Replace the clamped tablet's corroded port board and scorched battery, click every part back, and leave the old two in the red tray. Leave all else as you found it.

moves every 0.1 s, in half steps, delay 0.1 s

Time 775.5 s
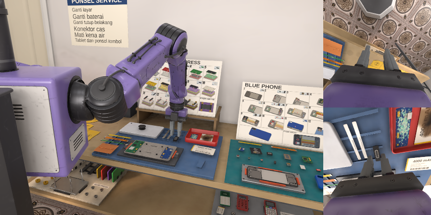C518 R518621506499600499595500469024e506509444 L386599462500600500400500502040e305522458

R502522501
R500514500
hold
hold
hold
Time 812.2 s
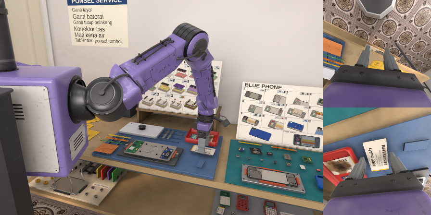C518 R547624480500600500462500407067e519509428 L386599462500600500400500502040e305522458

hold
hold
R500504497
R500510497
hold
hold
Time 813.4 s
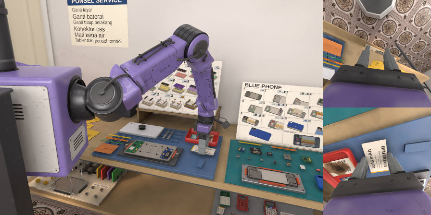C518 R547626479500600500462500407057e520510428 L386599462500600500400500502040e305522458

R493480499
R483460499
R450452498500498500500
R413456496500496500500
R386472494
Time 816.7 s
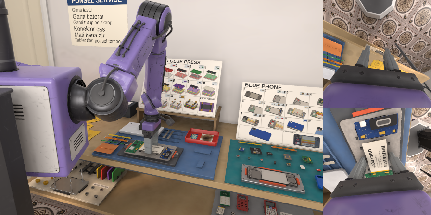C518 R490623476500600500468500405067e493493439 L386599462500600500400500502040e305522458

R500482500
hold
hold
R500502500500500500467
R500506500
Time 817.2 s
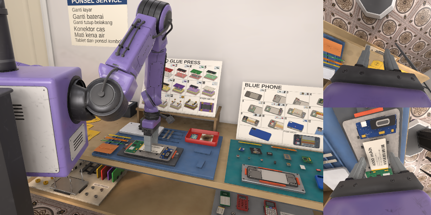C518 R490621476500600500468500405067e493492437 L386599462500600500400500502040e305522458

R500512500
R500516500
R500518500
R500518500
R500518500
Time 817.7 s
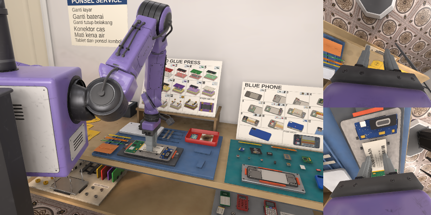C518 R490623476500600500468500405033e493493439 L386599462500600500400500502040e305522458

R500520500
hold
hold
R500512500
R499502502
R492486506
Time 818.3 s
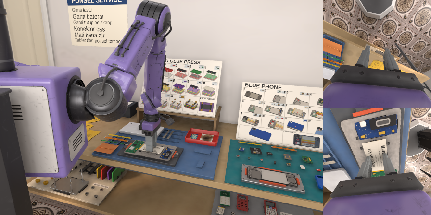C518 R490623476500600500468500405033e493493439 L386599462500600500400500502040e305522458

R480472518
R454468540
R430476564500498500484e477504522
R413488578e469518542
R408496587500500500500
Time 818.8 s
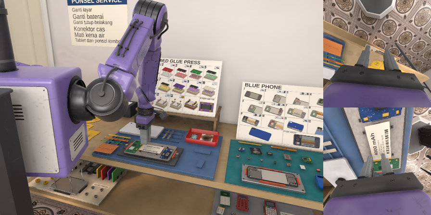C518 R482618484500600500469500405017e490492439 L386599462500600500400500502040e305522458

R405500588
R404500586
R405500585
R407504582e461546548
R422514570e469548544
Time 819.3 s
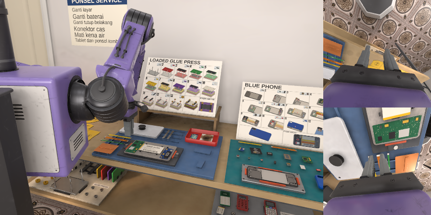C518 R461618503501600500468500405018e480498450 L386599462500600500400500502040e305522458

R439522556
R464528535
R480528518
R493526505
R500522500
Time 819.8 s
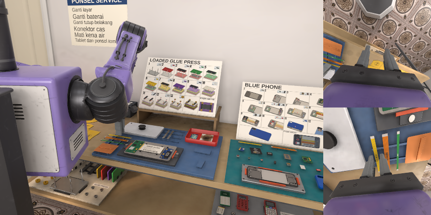C518 R450623512500600500468500405018e474508458 L386599462500600500400500502040e305522458

R503516500
hold
hold
hold
R502506501
R500512503
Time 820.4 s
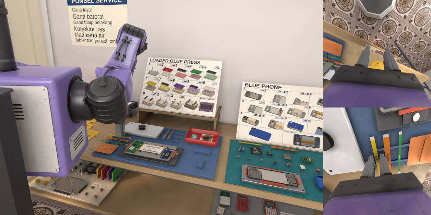C518 R450626512500600500468500405018e473510459 L386599462500600500400500502040e305522458

hold
R500506503
hold
R500500500500498500482
hold
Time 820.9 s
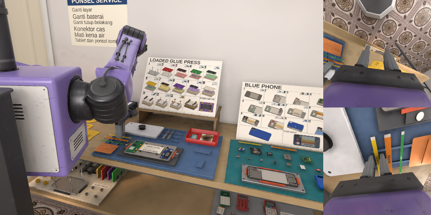C518 R451627513500600500469500405018e473511460 L386599462500600500400500502040e305522458

hold
hold
R500496500
R503480497
R509460492
R533448475
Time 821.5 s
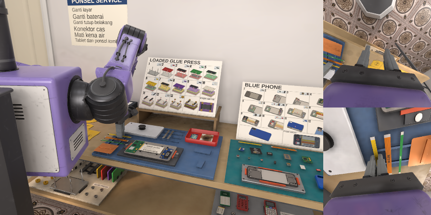C518 R451625513500600500469500405008e474510460 L386599462500600500400500502040e305522458

R559450456
R582466438
R592482428
R598494425e556466450
R598500425
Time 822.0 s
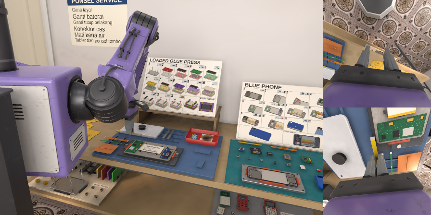C518 R466617502500600501469501405008e483500451 L386599462500600500400500502040e305522458

R598500425498502499500
R596502426
R591506430
R582512438
R561520454
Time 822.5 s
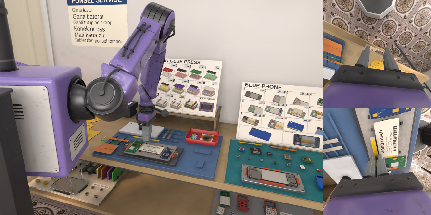C518 R487618486500600500468500405008e496495439 L386599462500600500400500502040e305522458

R538524472
R517518488
R507510495
hold
hold
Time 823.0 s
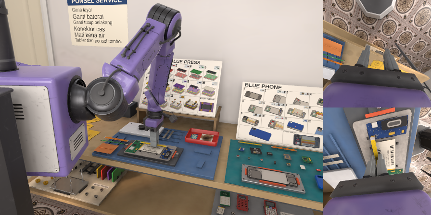C518 R493622481500600500468500405008e500496437 L386599462500600500400500502040e305522458

hold
R498504499
R498506499
R498508499
hold
hold
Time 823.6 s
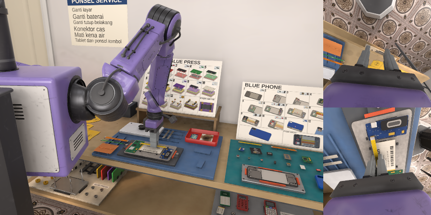C518 R493623481500600500468500405008e500496437 L386599462500600500400500502040e305522458

R500500500502500501510
hold
hold
R500492500
R497486500
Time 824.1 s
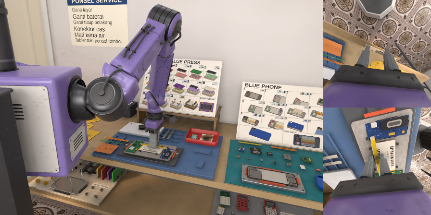C518 R493623481500600500468500405018e501497437 L386599462500600500400500502040e305522458

R494486501
R493492502
R495498503
R497500503500500500481
R499504502
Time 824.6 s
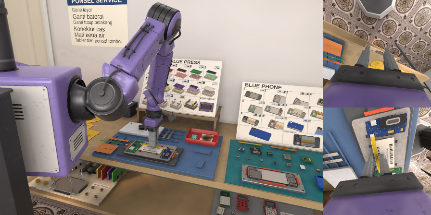C518 R492621481500600500468500405018e500495436 L386599462500600500400500502040e305522458

R500508500
R498514499
R498516499
R500516500
R500514500
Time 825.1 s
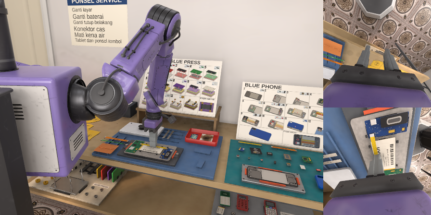C518 R492622481500600500468500405000e500496437 L386599462500600500400500502040e305522458

hold
R501514498
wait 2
R501508498
R500500500
R492488504
R480474512
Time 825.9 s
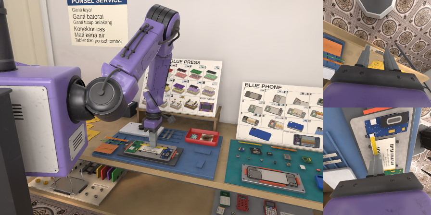C518 R492623481500600500468500405000e500497438 L386599462500600500400500502040e305522458

R450470526e467486509
R420476541500500500522e450492529
R400488553
R394496558
R392500559
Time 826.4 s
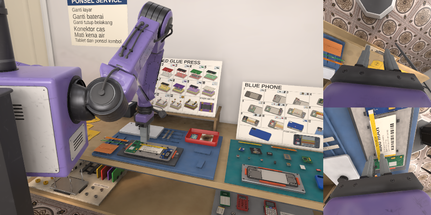C518 R480618488500600500468500405022e493495441 L386599462500600500400500502040e305522458

R392500556
R393500555
R397504553
R414514546
R434522537
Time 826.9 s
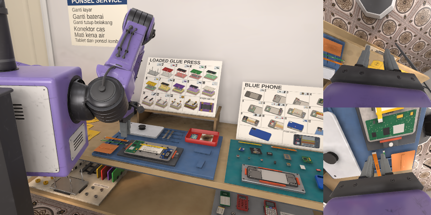C518 R457618500500600500468500405022e479499451 L386599462500600500400500502040e305522458

R461526522
R481526510
R496524502
R500522500
R500514500500500500500
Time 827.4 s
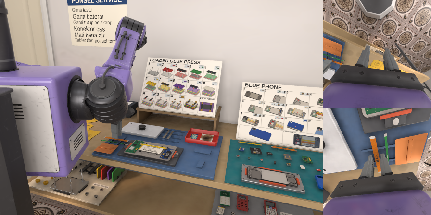C518 R448623505500600500468500405022e473505456 L386599462500600500400500502040e305522458

hold
hold
R501500498
hold
hold
hold
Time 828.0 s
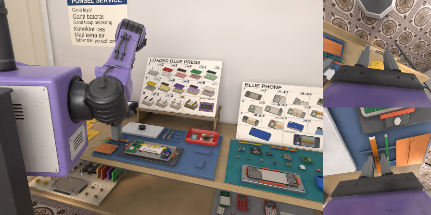C518 R448625505500600500468500405022e473506457 L386599462500600500400500502040e305522458

R499506502
R499512502
R499512502500498500500
hold
hold
hold
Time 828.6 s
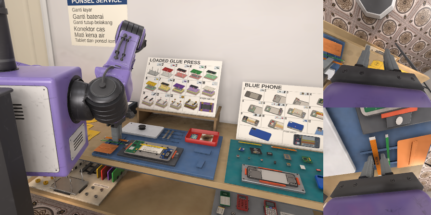C518 R448627505500600500469500405022e473507458 L386599462500600500400500502040e305522458

R500500500500500500478
hold
hold
hold
R501490498
R504470498
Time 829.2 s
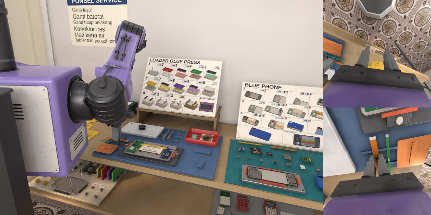C518 R448627505500600500469500405012e473507458 L386599462500600500400500502040e305522458

R521454484e513460472
R547448461
R571458439
R586474426
R593490421
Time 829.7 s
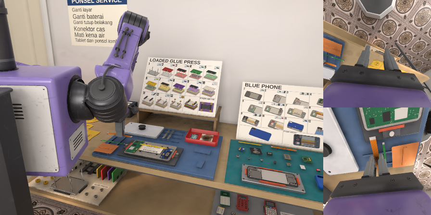C518 R454619500500600500469500405012e477499451 L386599462500600500400500502040e305522458

R596498421
R594500419
R595500418
R591504420
R586508426
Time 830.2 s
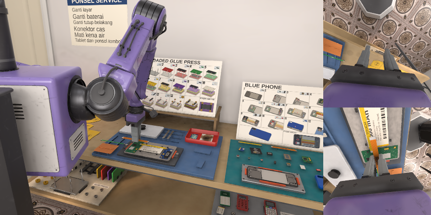C518 R475617483499600500469500405012e491492439 L386599462500600500400500502040e305522458

R569516440
R549524460
R528522479
hold
R504506498
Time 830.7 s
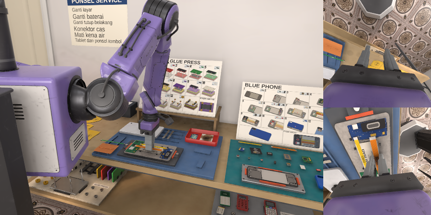C518 R489621471500600500469500405012e498492433 L386599462500600500400500502040e305522458

R501502498500502500500
hold
hold
R500502500
R500506500
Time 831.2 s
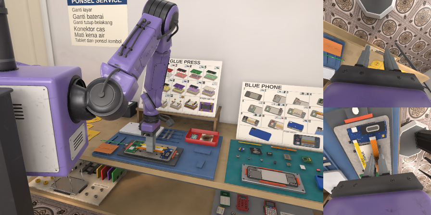C518 R490622470500600500468500405012e498492434 L386599462500600500400500502040e305522458

R500506500
R500506500
hold
R500502500500500500510
hold
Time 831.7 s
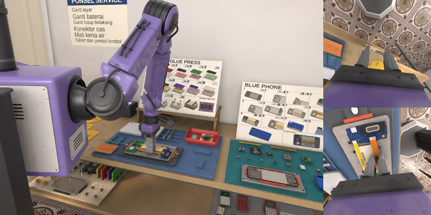C518 R490623470500600500468500405012e498493435 L386599462500600500400500502040e305522458

hold
hold
R500498500
R499492502
R497486500
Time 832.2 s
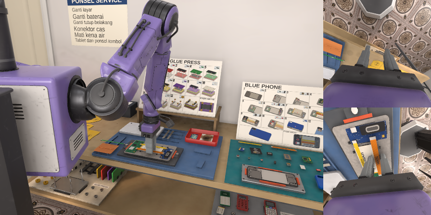C518 R490623470500600500468500405022e498492435 L386599462500600500400500502040e305522458

R493488502
R492492501
R493496502
R496498502500500500477
R499504502
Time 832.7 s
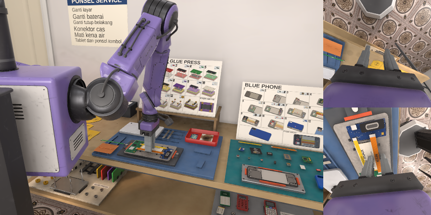C518 R489621471500600500468500405022e497491433 L386599462500600500400500502040e305522458

R500510500
R501514498
R500516500
R500514500
R500514500
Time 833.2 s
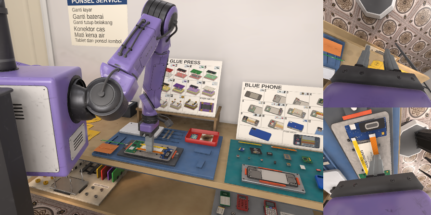C518 R489623471500600500468500405000e497492435 L386599462500600500400500502040e305522458

hold
hold
hold
R500508500
R500500500
R492488504e491490492
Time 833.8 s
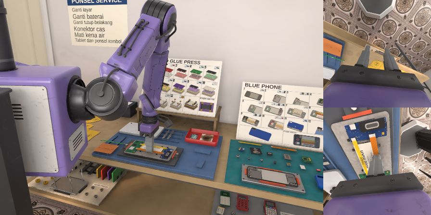C518 R489623471500600500468500405000e497493436 L386599462500600500400500502040e305522458

R479474514e485484490
R449470531
R422476545500500500514
R404488558
R397496563
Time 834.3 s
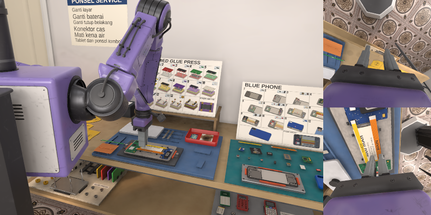C518 R479618476500600500468500405014e493491436 L386599462500600500400500502040e305522458

R394498566
R394500563
R395502562
R399506560
R414514551
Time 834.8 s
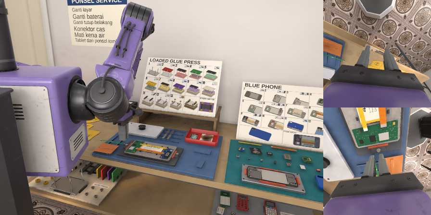C518 R456618490500600500468500405014e480494446 L386599462500600500400500502040e305522458

R433522541
R461526525
R483526512
R496524505
R500522500
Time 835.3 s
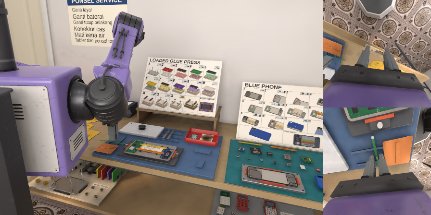C518 R445623497500600500468500405014e472501454 L386599462500600500400500502040e305522458

hold
hold
R500502500
hold
hold
R500506503
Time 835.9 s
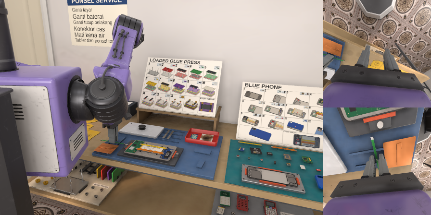C518 R445625497500600500468500405014e471503455 L386599462500600500400500502040e305522458

R499512504500498500500
R497512503
hold
hold
R500500500
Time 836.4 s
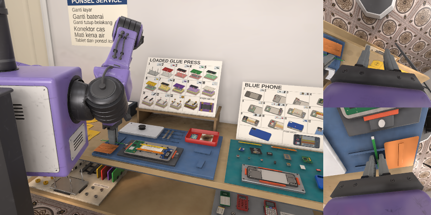C518 R445627498500600500469500405014e471504456 L386599462500600500400500502040e305522458

R500500500500500500486
hold
hold
hold
R501490498
R505470497
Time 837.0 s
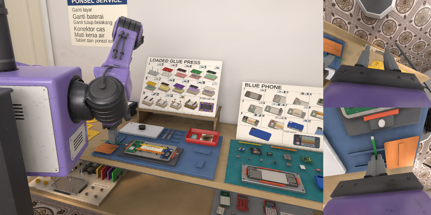C518 R445627498500600500469500405004e471504456 L386599462500600500400500502040e305522458

R521454484e514460467
R548446464e531448453
R571456442
R588472430
R596490423
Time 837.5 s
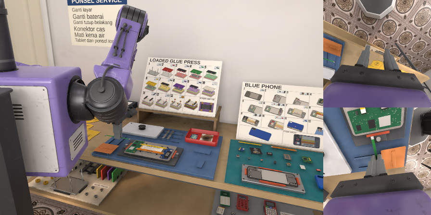C518 R453618491500600500469500405004e476496449 L386599462500600500400500502040e305522458

R599498423
R597502422
R597502422
R593504424
R588508430
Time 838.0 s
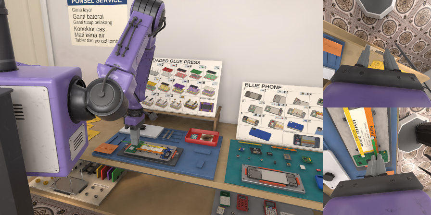C518 R475617475499600500469500405004e489490437 L386599462500600500400500502040e305522458

R572516443500502497500
R550524461
R528524479
hold
R504506498500500500500
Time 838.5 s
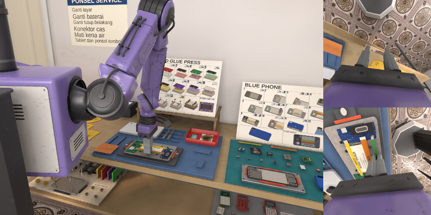C518 R487621465500600500468500405004e495489432 L386599462500600500400500502040e305522458

hold
hold
hold
R500502500
R500506500
